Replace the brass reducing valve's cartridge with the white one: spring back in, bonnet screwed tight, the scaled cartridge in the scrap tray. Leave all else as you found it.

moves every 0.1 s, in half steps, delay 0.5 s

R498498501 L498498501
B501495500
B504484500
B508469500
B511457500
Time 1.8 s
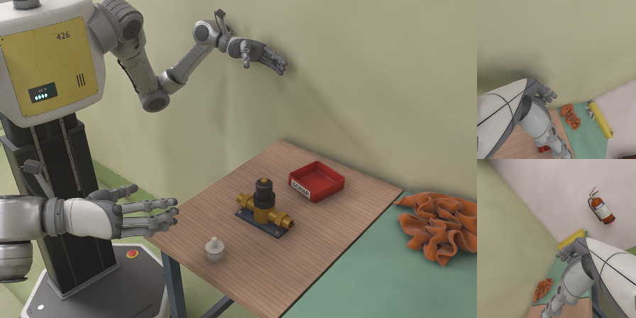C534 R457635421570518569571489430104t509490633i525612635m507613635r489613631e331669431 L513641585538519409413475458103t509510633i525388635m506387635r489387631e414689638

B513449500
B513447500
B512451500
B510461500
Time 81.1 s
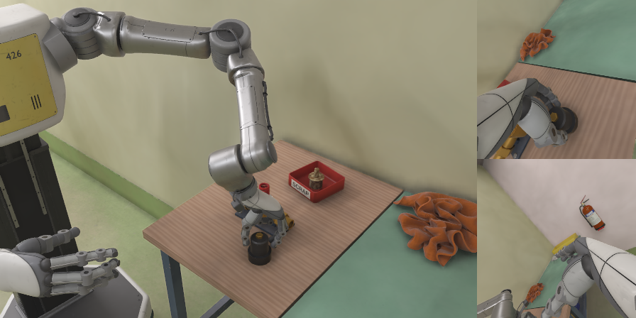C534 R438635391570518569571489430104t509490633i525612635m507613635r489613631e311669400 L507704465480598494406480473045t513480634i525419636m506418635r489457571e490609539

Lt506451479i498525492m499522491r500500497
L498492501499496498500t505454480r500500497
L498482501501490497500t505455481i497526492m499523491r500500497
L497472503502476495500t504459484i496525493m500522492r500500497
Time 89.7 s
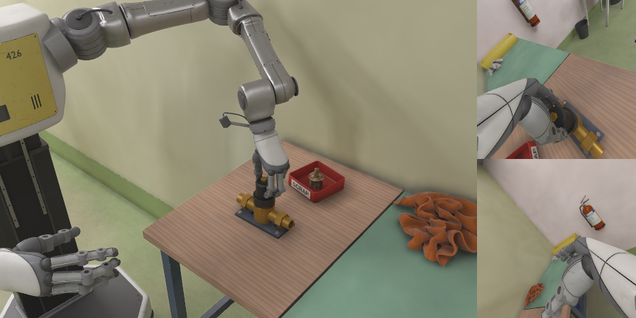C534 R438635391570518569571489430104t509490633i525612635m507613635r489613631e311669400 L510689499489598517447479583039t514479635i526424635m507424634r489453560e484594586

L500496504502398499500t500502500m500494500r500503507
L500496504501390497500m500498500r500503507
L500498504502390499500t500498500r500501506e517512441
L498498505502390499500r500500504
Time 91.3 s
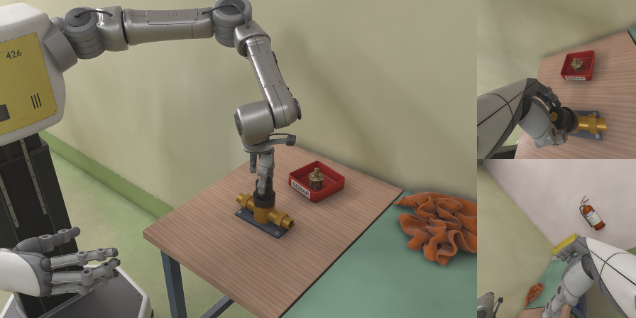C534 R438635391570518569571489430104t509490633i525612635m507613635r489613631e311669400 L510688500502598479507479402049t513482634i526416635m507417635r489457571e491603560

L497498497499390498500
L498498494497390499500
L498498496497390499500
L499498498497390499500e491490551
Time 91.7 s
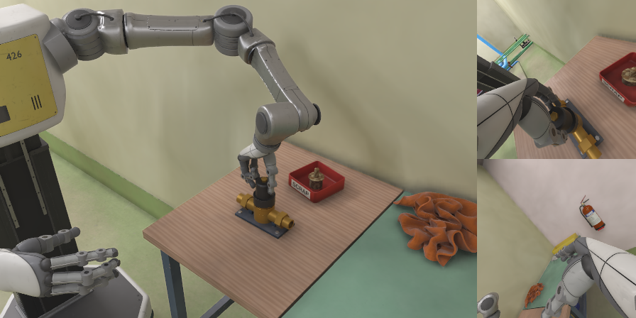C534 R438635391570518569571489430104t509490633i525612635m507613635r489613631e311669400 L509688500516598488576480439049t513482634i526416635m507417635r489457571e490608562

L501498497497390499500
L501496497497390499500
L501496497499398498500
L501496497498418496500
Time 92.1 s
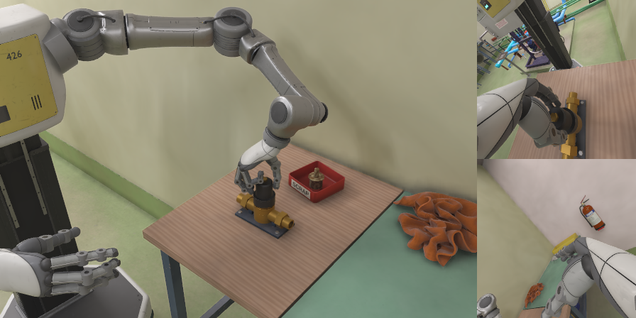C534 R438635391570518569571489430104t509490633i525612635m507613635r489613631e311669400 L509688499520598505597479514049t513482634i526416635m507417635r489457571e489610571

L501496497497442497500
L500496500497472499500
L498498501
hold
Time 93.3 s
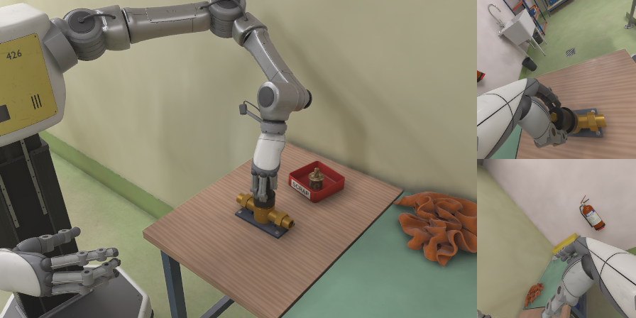C534 R438635391570518569571489430104t509490633i525612635m507613635r489613631e311669400 L510688499505598521526479594043t514480634i525420635m507419635r489457571e485603585

L494498502500554500500t503470492i499512497m499510496r500500498
L495498504500578500500t506453482i498520493m499518492r500500497
L493498503501598502500t506451479i497523492m499521491r500500497
L493498503502608499500t506451479i497525492m500523491r500500497
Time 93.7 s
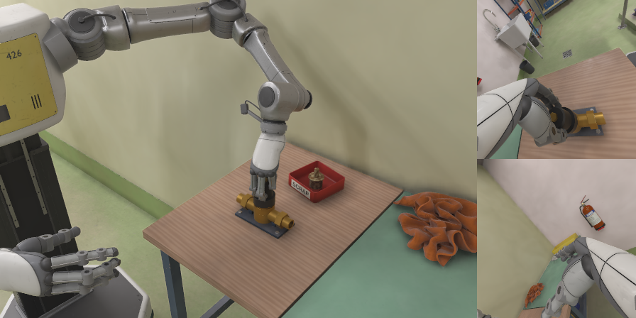C534 R438635391570518569571489430104t509490633i525612635m507613635r489613631e311669400 L510688499507598520533479592041t513481634i525423636m507423635r489457571e486604584

L493498503502610499500t506453480i497524492m500522491r500500497
L495498504502610499500t505457483i498522493m500520492r500500497
L496498506502610499500t504463487i497518495m499517494r500499497e511500437
L496498506502608499500t503470491i498514497m499514496r500499497
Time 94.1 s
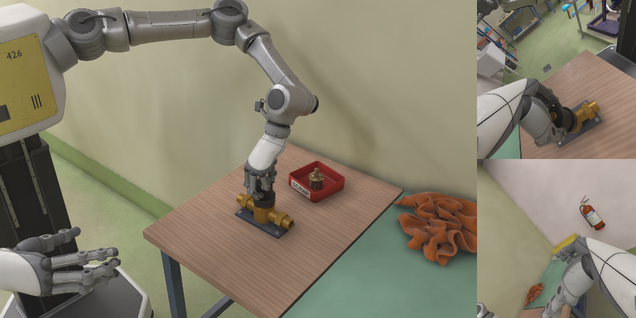C534 R438635391570518569571489430104t509490633i525612635m507613635r489613631e311669400 L510689499517598511583480553036t514477634i526424635m506423634r489457568e487608578

L498498505502608499500t502474494i498512498m499511497r500499497
L498500505501610497500t502478495i498510498m500509497r500499497
L500500504501610497500t501481496i498509498m500508498
L501500502501610497500t501483496i498508498m500506498r500499499
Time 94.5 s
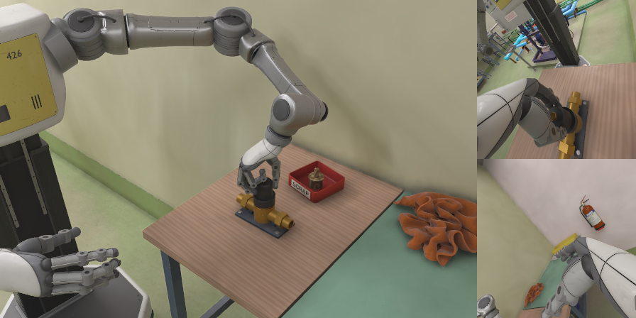C534 R438635391570518569571489430104t509490633i525612635m507613635r489613631e311669400 L509689500519598494595480476037t514477634i526424635m507423635r489456564e490610567

L501498502502608499500t502480496i499509498m500507498r500498499e502474488
L503498501502608499500t502472492i498513496m500511496
L502500499499610498500t503464489i498517496m499515495r500499500
L502498499499610498500t504464488i498518495m499516494
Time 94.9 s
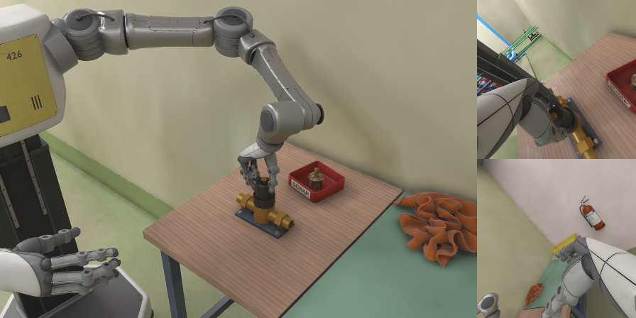C534 R438635391570518569571489430104t509490633i525612635m507613635r489613631e311669400 L510689500511598483556479420038t514478634i526424635m507424635r489455561e490607561

L502498499500610500500t504462487i498519495m499518494
L501500497500610500500t504463488m500517494
L501500497498610501500t503465489i497518495m500516494
L498500496498610501500t503468490i498516496m500515495
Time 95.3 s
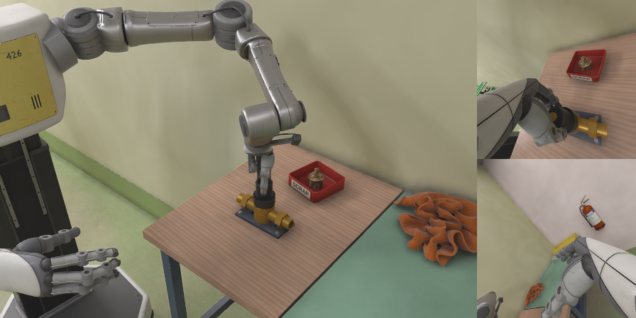C534 R438635391570518569571489430104t509490633i525612635m507613635r489613631e311669400 L510689500493598481471479406037t514477634i526424635m506423635r489453560e490601562

L498500496498608501500t502472492i498514497m500513496e488478546
L498500496498608501500t502475493i498513497m500512496
L496500495496606502500t502476494i498512497m500511497
L497500497496590502500t501478495i498511498m500510497
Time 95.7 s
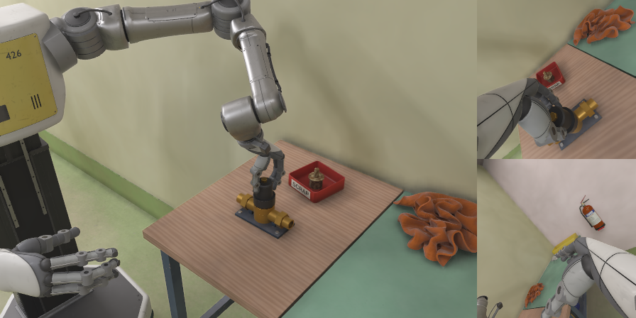C534 R437635391570518569571489431104t509490633i525612635m507613635r489613631e311669400 L510689500482598490417480448037t514477634i526424635m506423635r489453561e489597569

L497500497498568501500t501478495
L497500499498536501500t501477494
L497500499498512501500t502475494i498512497m500510497
Lt502473493i499513497m500511497
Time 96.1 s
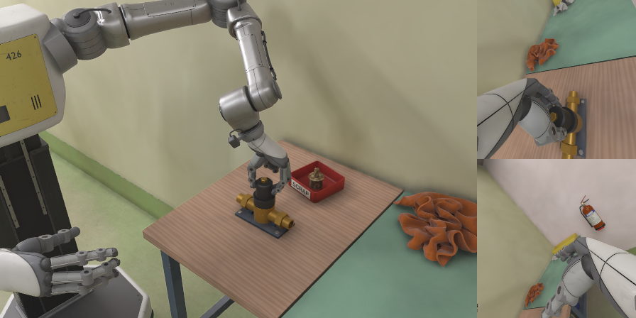C534 R438635391570518569571489431104t509490633i525612635m507613635r489613631e311669400 L510689499481598508407479531037t514477634i526424635m506423635r489453561e486593579

Lt502472492m500512496
Lt501478495i499510497m500509497
L498498501501498502500t500493499i499503499m500503499
L496498502501494502500t500501500i499499500m500499500
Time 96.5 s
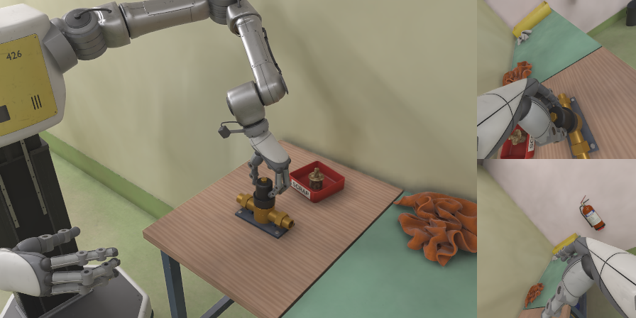C534 R438635391570518569571489430104t509490633i525612635m507613635r489613631e311669400 L510689499483598512417479552037t514478634i525424635m506424635r489453561e485593583

L496498502500488500500
L498498501500482500500t500501500i499499500m500499500
L498498501500464500500i500499500m500499500
L497498503500444500500t500502500i500497500m500497500
L498498505500420500500t499504500i500494500m500495500r500501503e512504461
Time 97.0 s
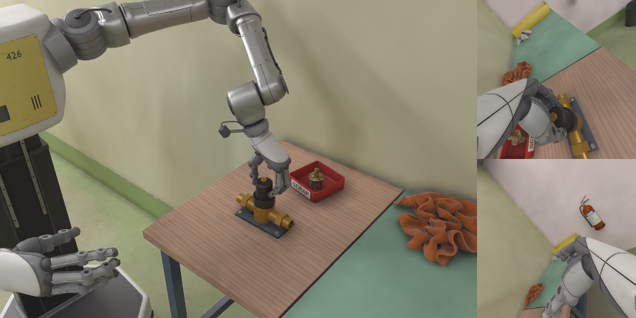C534 R438635391570518569571489430104t509490633i525612635m507613635r489613631e311669400 L510689499482598512416479551039t514479634i526423635m507423635r489453561e485593583

L498498505502402499500t500503500r500503506
L497496503502392499500t500501500i500497500m500498500r500503507
L495498504502390499500t500499500r500502507
L495498504502390499500
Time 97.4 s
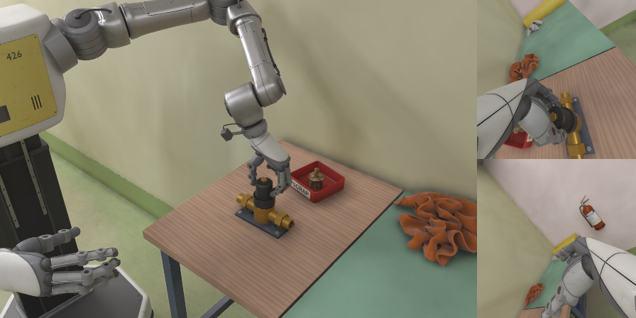C534 R438635391570518569571489430104t509490633i525612635m507613635r489613631e311669400 L510689499479598504404479520044t513481634i525420635m507420635r489453561e486593581

L495498504502390499500r500500503
L493498503502390499500
L493498503502390499500r500500501e505524459
L492498501502390499500e505526464
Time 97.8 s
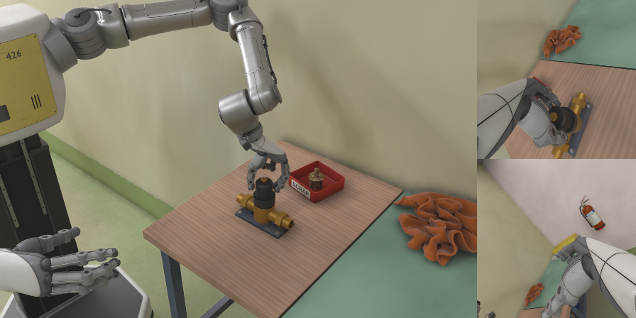C534 R438635391570518569571489430104t509490633i525612635m507613635r489613631e311669400 L510689500481598490414478454050t513483634i525416635m507417635r489456568e489596571

L491498499500390500500e503526475
L492500501500390500500
L493500499500390500500
L495498498500392500500
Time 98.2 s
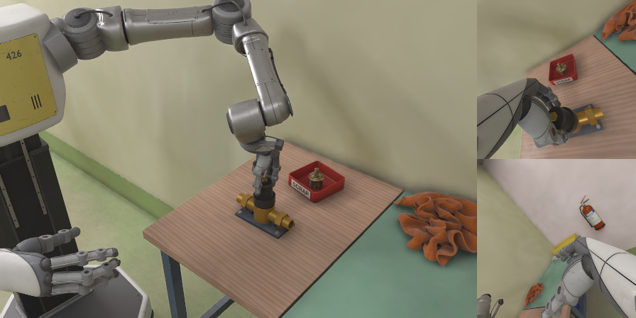C534 R438635391570518569571489430104t509490633i525612635m507613635r489613631e311669400 L510689500495598480475479405049t513482634i525416635m507417635r489456571e490601562

L495498498500390500500
L497498497497390499500
L497498497497390499500
L498498496497390499500
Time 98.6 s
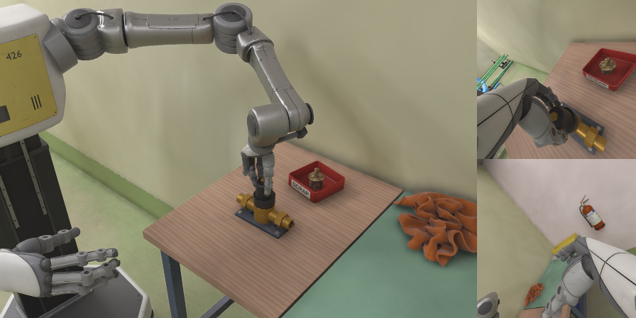C534 R438635391570518569571489430104t509490633i525612635m507613635r489613631e311669400 L509689500511598483553480417049t513482634i525416635m507417635r489456571e491606560

L498498496497392499500
L498498496499392498500e490492549
L500498496499390498500
L501498497497390499500
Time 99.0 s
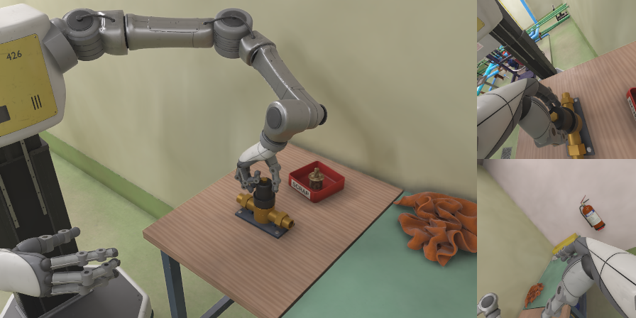C534 R438635391570518569571489430104t509490633i525612635m507613635r489613631e311669400 L509689500521598497596479483049t513482634i525416635m507417635r489456571e490610566

L501498497497394499500
L502496499497410499500
L501496497497434497500
L499496498497464497500
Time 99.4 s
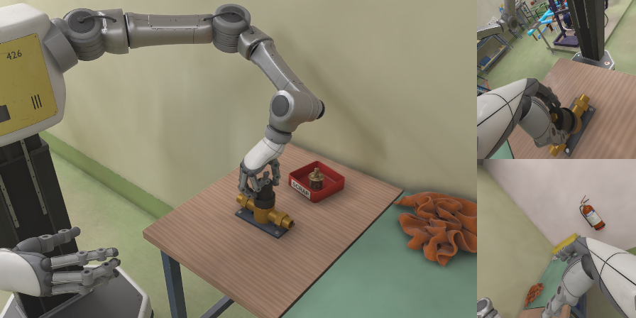C534 R438635391570518569571489430104t509490633i525612635m507613635r489613631e311668400 L509689499515598516572478566049t513482634i525416635m507417635r489456571e488608576

hold
hold
hold
L496498502500502500500t500498500i500502500m500501500
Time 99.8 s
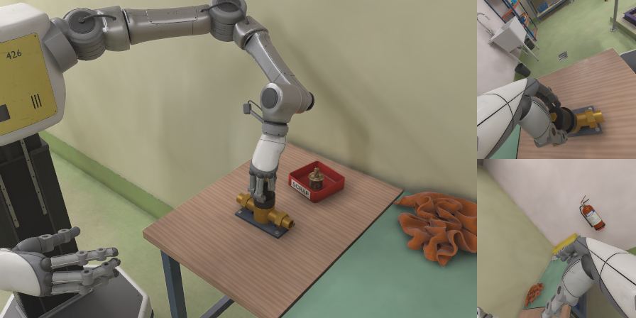C534 R438635391570518569571489430104t509490633i525612635m507613635r489613631e311669400 L510689499504598521523478595049t513482634i525416635m507417635r489456571e486604584

L496498502500504500500t501495500i500505500m500505500
L497500499500506500500t501495500i500505500
L497500499500506500500t501495500i500505500m500505500
L497498499500510500500t500500499i500505500m500505500
L496498500500518500500t501481496i499508498m500507498r500500499
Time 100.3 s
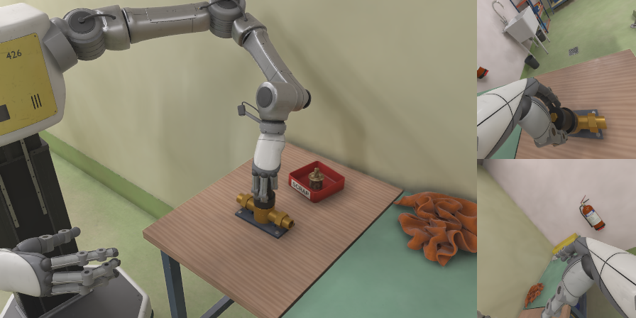C534 R438635391570518569571489430104t509490633i525612635m507613635r489613631e311669400 L510689499504598521521479595048t513482634i525417635m507417635r489456571e485603585

L496498502500536500500t504463488i498516495m500515494r500500497
L494498502500554500500t506450479i498522493m499521491
L493498503500578500500t506452480m499521491r500500497
L493498503502598499500t506451479i498524492m499523490r500500497
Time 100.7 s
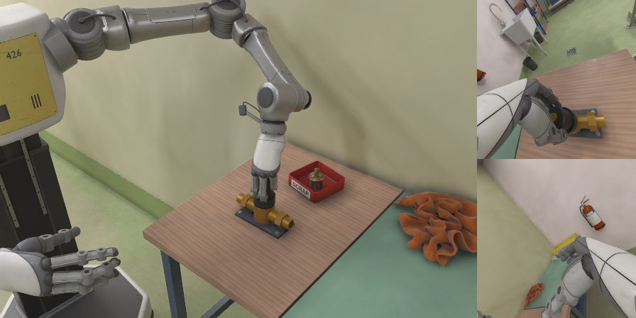C534 R438635391570518569571489430104t509490633i525612635m507613635r489613631e311669400 L510689499505598520526479594041t514480634i525422636m507422635r489456571e485604585

L493498503502608499500t505455481i497523493m500522491r500500497e518516432
L493498503502610499500t504460485i497520494m500519493r500500497
L493498505502610499500t503466489i497516496m500515495r500499497
L496498506502610499500t502472492i498513497m500512496r500499497
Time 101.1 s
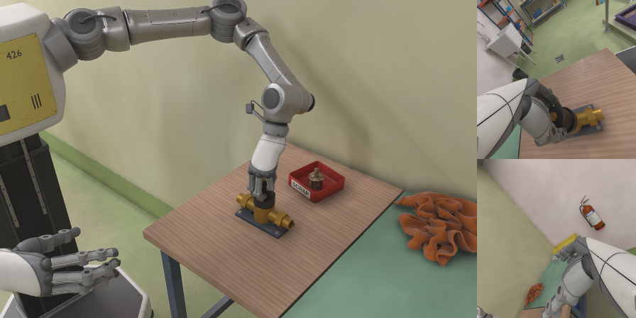C534 R438635391570518569571489430104t509490633i525612635m507613635r489613631e311669400 L510689499511598517553480582037t514477634i526424635m506424635r489456568e487608581

L496498506502610499500t502476494i498511498m500510497r500499497
L498498505502610499500t501479495i499510498m500509497
L500498504501608497500t501480496i499509499r500499498
L500498504501608497500t501479495i499510498
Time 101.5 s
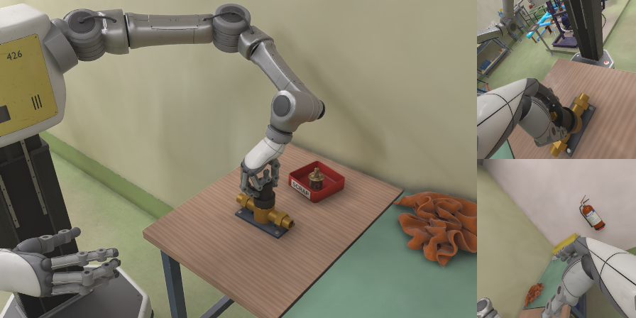C534 R438635391570518569571489430104t509490633i525612635m507613635r489613631e311669400 L509689499520598504596480519036t514477634i526424635m507424635r489456565e489610570

L502498504501610497500t502472493i498513497m499512496r500498499
L503498501502610499500t502470492i498514497m499513496e502474484
L503498501502610499500t503468490i498515496m499514495
L503498501499610498500t503468490
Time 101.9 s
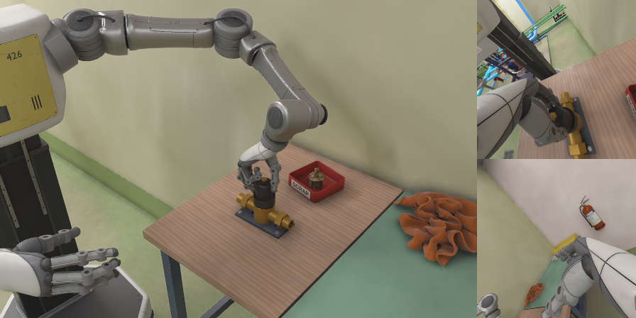C534 R438635391570518569571489430104t509490633i525612635m507613635r489613631e311669400 L509689500515598486574479436038t514478634i526423635m507424635r489455561e490608562

L502498499499608498500t502469491
L502498499499608498500t502469491
L501498497499610498500t502470491
L501498497498610501500t502471492m500513496
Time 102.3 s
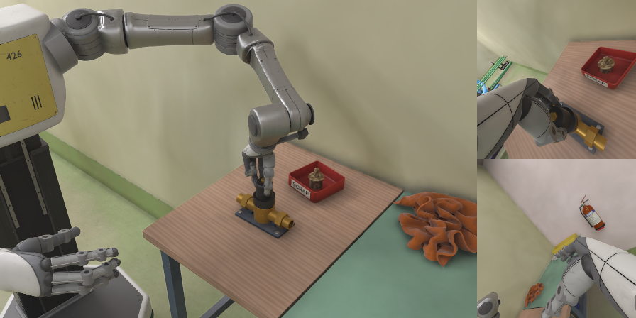C534 R438635391570518569571489430104t509490633i525612635m507613635r489613631e311669400 L510689500502598480514480403037t514477634i526423635m506424635r489453560e490603560

L500500496498610501500t502472492i498514497
L500500496498610501500t502473493m500512496e490480543
L498498494498610501500t501473493i498513497
L496498495498606501500t501473493
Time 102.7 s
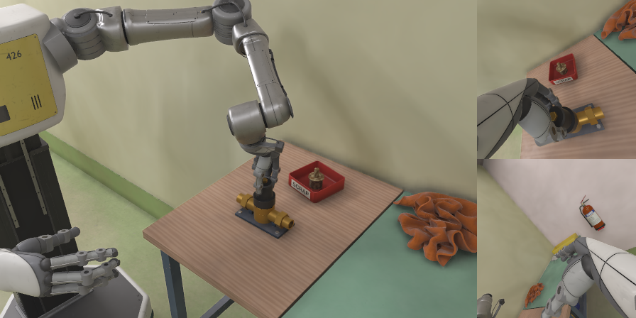C534 R438635391570518569571489431104t509490633i525612635m507613635r489613631e311669400 L510689500485598486432480430037t514477634i526423635m506424635r489453560e490598567

L497500497496588502500t501474493
L497498497496566502500t501474493
L497498499498538501500t501473493
Lt501472492i499514497
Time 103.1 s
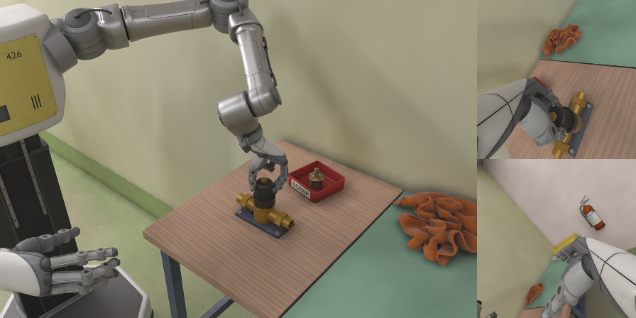C534 R438635391570518569571489430104t509490633i525612635m507613635r489613631e311669400 L510689499479598502402479501037t514477634i525423635m506423635r489453560e487594576

Lt501471492
Lt501471492
Lt501478495i499510498m500509497
L497498499500498500500t500493499i499504499m500503499
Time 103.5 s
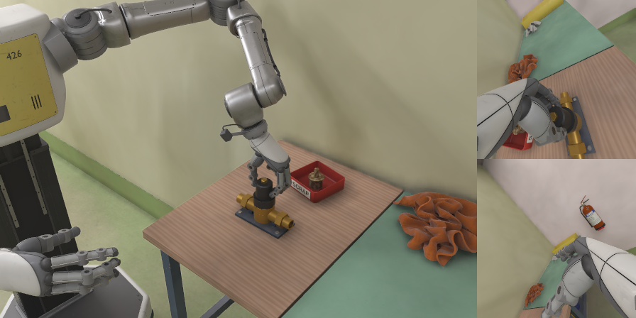C534 R438635391570518569571489431104t509490633i525612635m507613635r489613631e311669400 L510689499482598511414479547037t514477634i525423635m506424635r489453560e485593582

L497498499500496500500t500501500i499500500m500499500
L496498500500490500500i500499500
L496498502500480500500i500499500m500499500
L497498503500464500500t500500499i500499500m500499500
L499498503500446500500t500502500i500497500m500497500
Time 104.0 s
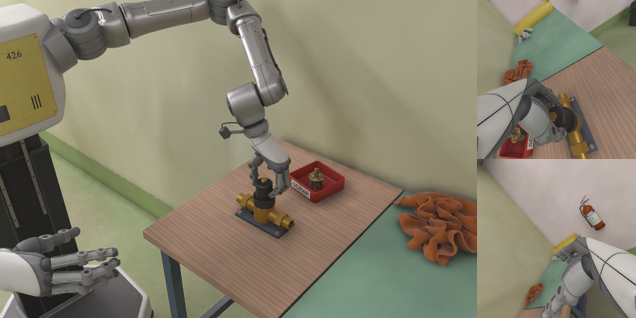C534 R438635391570518569571489430104t509490633i525612635m507613635r489613631e311669400 L510689499482598511415479549038t514478634i526423635m506424635r489453560e485593583

L497496503502422499500t499504500i500494500m500495500r500501503e513506458
L497496503502400499500t500503500r500503506
L497496503502392499500t500501500i500498500m501498500r500503507
L496500506502390499500r500502507
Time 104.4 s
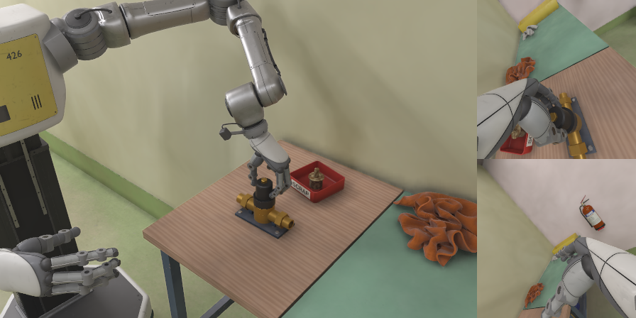C534 R438635391570518569571489430104t509490633i525612635m507613635r489613631e311669400 L510689499481598508410479539042t514480634i526422635m506422635r489453560e486593582

L493498505502390499500t500499500r500501505e512520439
L493498505502390499500
L494498502502390499500r500500502
L493498503500390500500
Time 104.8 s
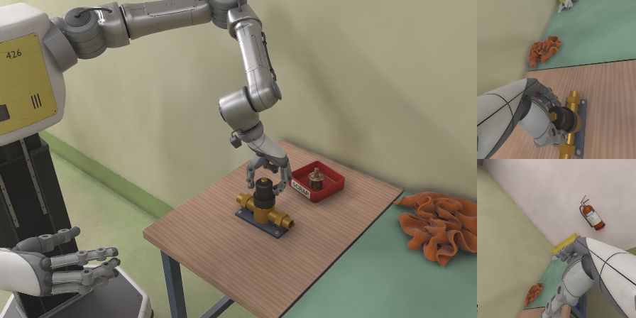C534 R438635391570518569571489430104t509490633i525612635m507613635r489613631e311669400 L510689500480598493407479469050t513483634i526416635m506417635r489456566e488595573

L493498503500390500500
L492498501501392502500
L493498499501392502500
L493500499500392500500
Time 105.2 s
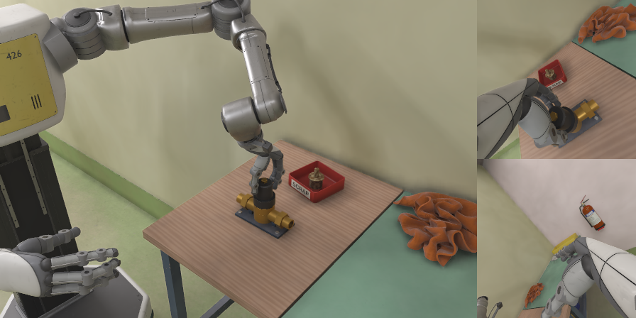C534 R438635391570518569571489430104t509490633i525612635m507613635r489613631e311669400 L510689500490598482450479416049t513482634i526417635m507417635r489457570e490600564

L495498498499390498500
L495498498500390500500e498516512
L495498498500390500500
L497498497499392498500
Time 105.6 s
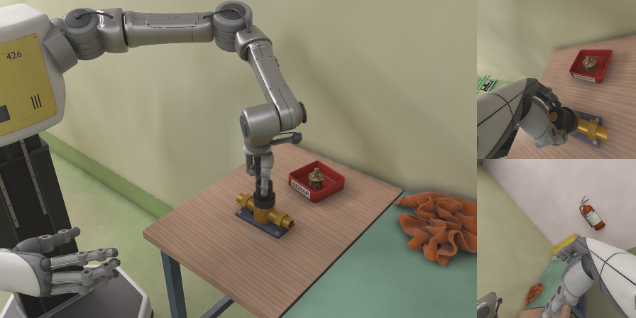C534 R438635391570518569571489430104t509490633i525612635m507613635r489613631e311669400 L509689500506598480528479406049t513482634i526417635m507417635r489457571e490606560

L498498496499392498500
L498498496497392499500
L499498498497390499500
L501498497497390499500
